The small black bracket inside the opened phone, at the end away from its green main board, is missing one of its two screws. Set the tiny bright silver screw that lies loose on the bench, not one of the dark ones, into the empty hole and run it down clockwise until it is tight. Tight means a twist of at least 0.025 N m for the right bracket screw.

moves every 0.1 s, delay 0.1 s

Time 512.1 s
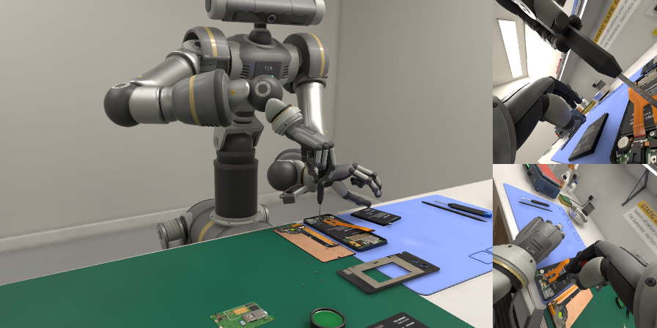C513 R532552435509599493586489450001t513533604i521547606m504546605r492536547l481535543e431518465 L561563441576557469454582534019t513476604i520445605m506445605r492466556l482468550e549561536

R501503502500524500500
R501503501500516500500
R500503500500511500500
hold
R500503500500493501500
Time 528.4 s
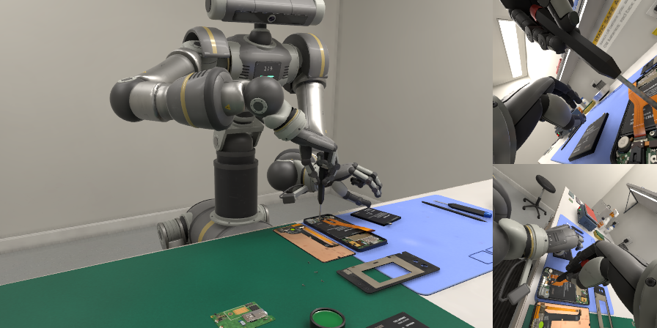C513 R533552435512599501598488515001t513533604i521547606m504546605r492536547l481535543e435515462 L561563441576557469453582534019t513476604i520445605m506445605r492466556l482468550e549561536

R499507500500503501500
R499507500500505501500
R499507500500505501500
R499507500501505501500
R499507501501506501500
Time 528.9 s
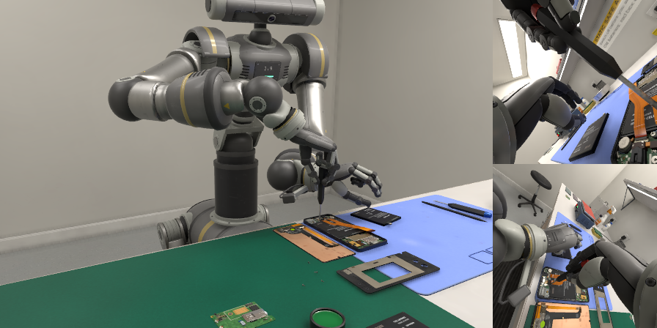C513 R533552435512599500599488510001t513533604i521547606m504546605r492536547l481535543e434514463 L561563441576557469454582534019t513476604i520445605m506445605r492466556l482468550e549561536

R499507500500505501500
R499506500500503501500
hold
hold
hold
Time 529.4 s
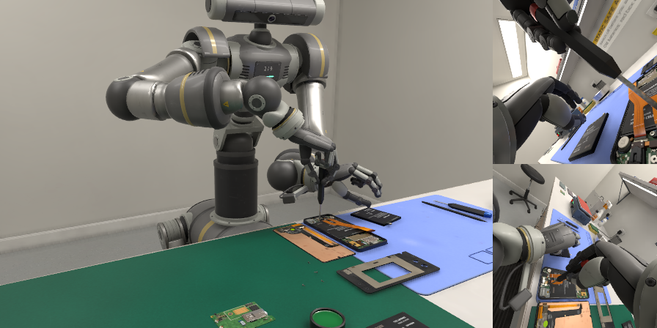C513 R533552435512599500599488503001t512534604i521547606m504546605r492536547l481535543e433514463 L561563441576557469454582534019t513476604i520445605m506445605r492466556l482468550e549561536

hold
R500507500500502501500
R499507500500505501500
R499507500501506500500
R499507500501505500500
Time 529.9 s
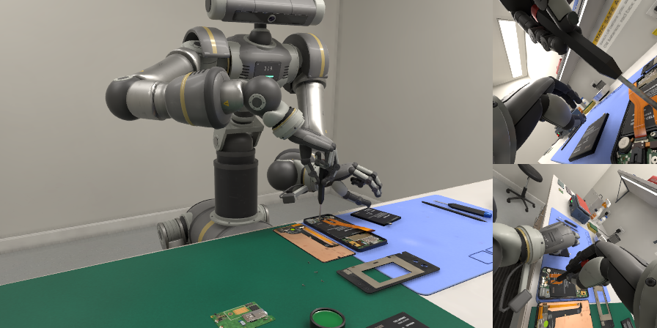C513 R533552435512599499599488499001t512534604i521547606m504546605r492536547l481535543e433514463 L561563441576557469454582534019t513476604i520445605m506445605r492466556l482468550e549561536

R499506500500505501500
R499506500500505501500
hold
R499507500501501501500
hold
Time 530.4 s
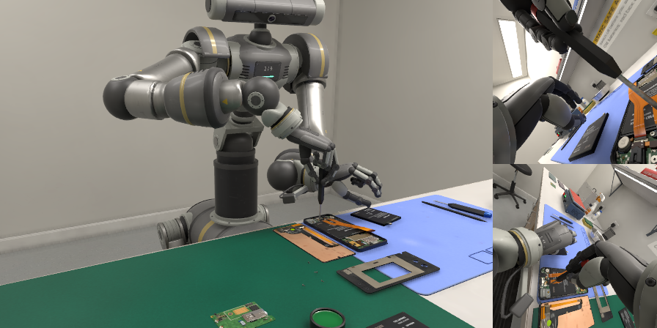C513 R532552435512599498599487491001t512534604i521547606m504546605r492536547l481535543e431514464 L561563441576557469454582534019t513476604i520445605m506445605r492466556l482468550e549561536

hold
R499506500500503501500
R499506500500505501500
R499507500501505501500
R500507500501505501500
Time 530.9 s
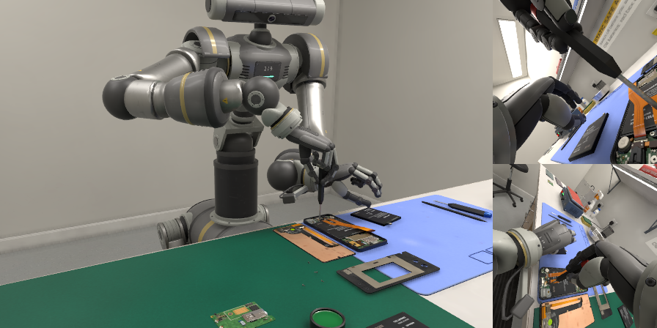C513 R532552435512599498598488487001t512534604i521547606m504546605r492536547l481535543e431514464 L561563441576557469454582534019t513476604i520445605m506445605r492466556l482468550e549561536

R499506501500506501500
R499506501500506501500
hold
Rt503511496m500493497
hold
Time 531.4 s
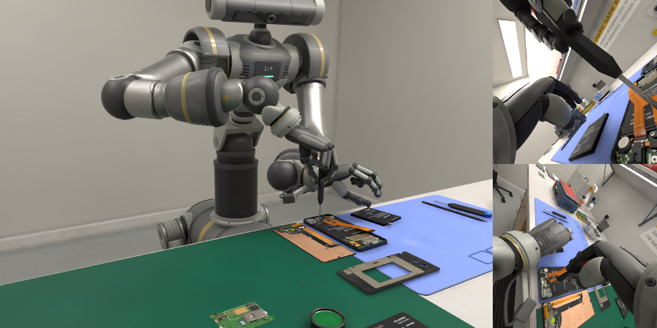C513 R532552435512599497597488479001t512534604i521547606m504546605r492536547l481535543e430514464 L561563441576557469454582534019t513476604i520445605m506445605r492466556l482468550e549561536

hold
hold
R499504500
hold
R500503499e501497499
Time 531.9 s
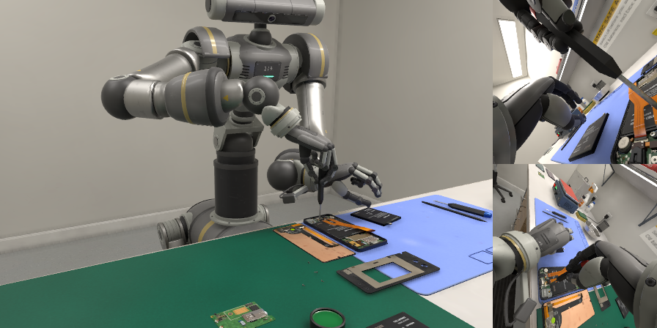C513 R532552435512599497597488479001t513533604i521547606m504546605r492536547l481535543e430514464 L561563441576557469454582534019t513476604i520445605m506445605r492466556l482468550e549561536

hold
hold
hold
R501503501500506502500
R501503501500512503500
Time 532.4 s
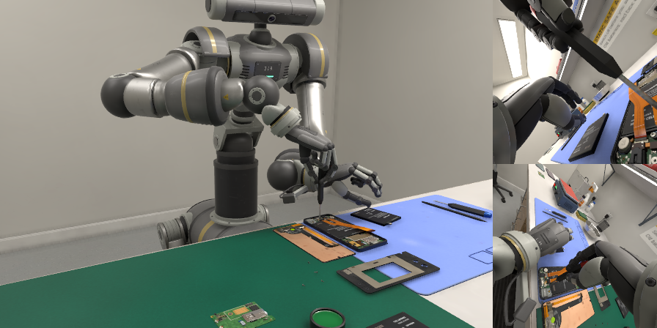C513 R532552435511599497597488479001t513533604i521547606m504546605r492536547l481535543e430513464 L561563441576557469454582534019t513476604i520445605m506445605r492466556l482468550e549561536

R501503501500513502500
R500503501500512501500
R500503500500509500500
R500503500500505500500
R500503500500493501500
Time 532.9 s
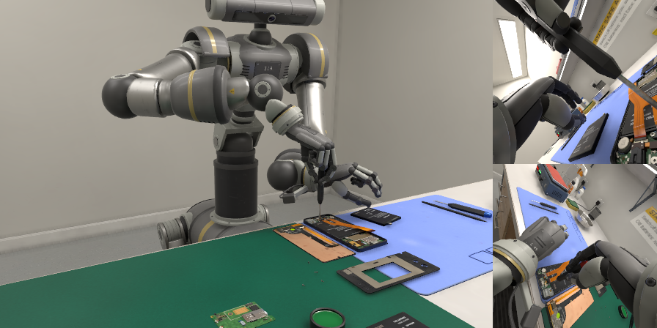C513 R532552435508600495591490460001t513533604i521547606m504546605r492536547l481535543e431513464 L561563441576557469454582534019t513476604i520445605m506445605r492466556l482468550e549561536

R500503499500482501500
R500503499500483500500
R500503499500491500500t500511496m501495498
R500503500500502500500
R500503500501510500500
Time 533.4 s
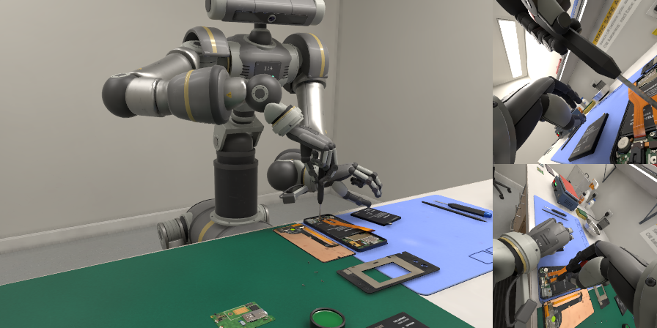C513 R532552435509600496597490477000t514533604i521548606m505545605r492536547l481535543e431512463 L561563441576557469454582534019t513476604i520445605m506445605r492466556l482468550e549561536

R500503500501509500500
hold
hold
hold
R500503500501507500500
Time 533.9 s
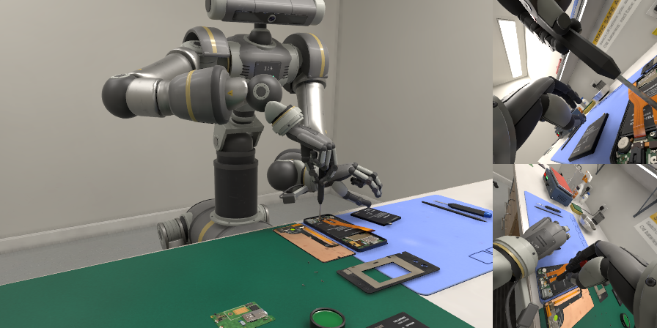C513 R533552435509599495594490468001t514533604i522548606m505545605r492536547l481535543e431513464 L561563441576557469454582534019t513476604i520445605m506445605r492466556l482468550e549561536

R499503500501513500500e499499500
R499503501501513500500
R499503501500511500500
R500503501500509500500
hold
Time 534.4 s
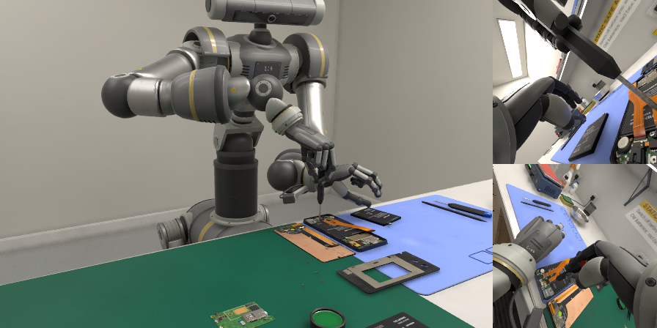C513 R532552435509599494587490452001t514533604i522548606m505545605r492536547l481535543e431513464 L561563441576557469454582534019t513476604i520445605m506445605r492466556l482468550e549561536

R501503500501493501500
R500503499501482501500
R500503499500483500500
R500503500500491500500t498511496m499496498
R500503500500502500500
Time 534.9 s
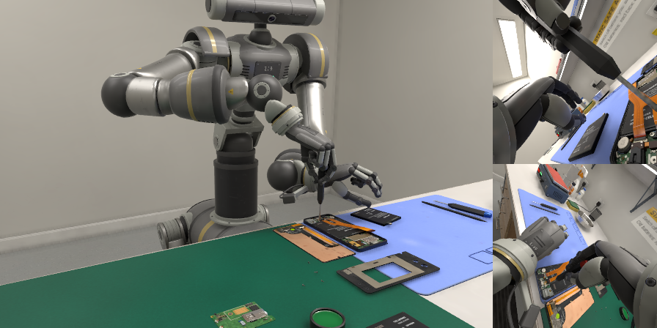C513 R532552435509600496593490464001t515533604i522548606m505545605r492536547l481535543e431512464 L561563441576557469454582534019t513476604i520445605m506445605r492466556l482468550e549561536

R500503500500510500500
R500503501501508500500
hold
R500503500500501501500
hold
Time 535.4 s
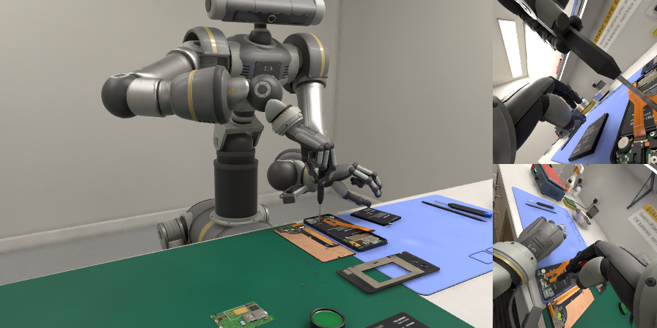C513 R532552435509599496590490457001t513533604i521548606m504545605r492536547l481535543e431513464 L561563441576557469454582534019t513476604i520445605m506445605r492466556l482468550e549561536

hold
R500503501498504501500
R501503502497509502500
R501503502498510502500
R501503501499509501500
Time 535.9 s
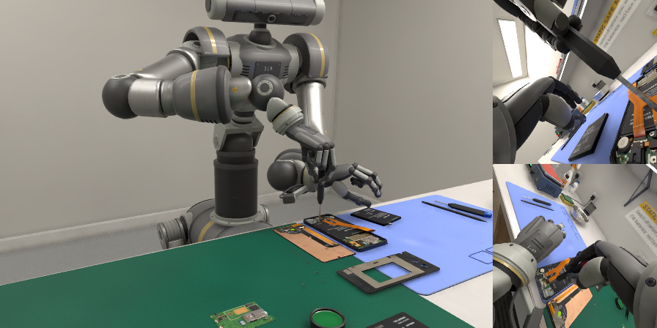C513 R533552436507599492587490452001t513533604i521548606m504545605r492536547l481535543e431513464 L561563441576557469454582534019t513476604i520445605m506445605r492466556l482468550e549561536

R500503500500507500500
R500503500500504500500
R500503499500495500500t502511496m500494497
R500503499500485501500e496493500
R499503499500485501500
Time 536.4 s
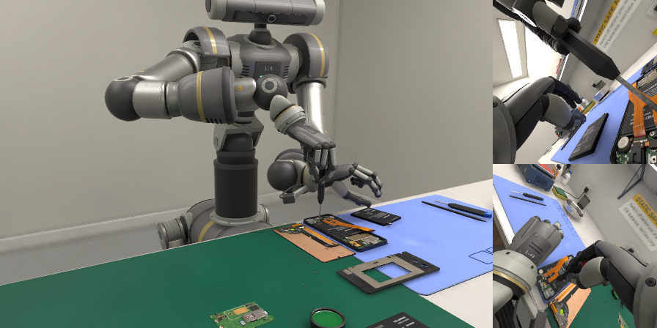C513 R533552436506599491584490446001t512533604i521547606m504546605r492536547l481535543e432514463 L561563441576557469453582534019t513476604i520445605m506445605r492466556l482468550e549561536

R499503499500492500500
R500503500500502500500
R500503500500509500500
R500503500500508500500
hold
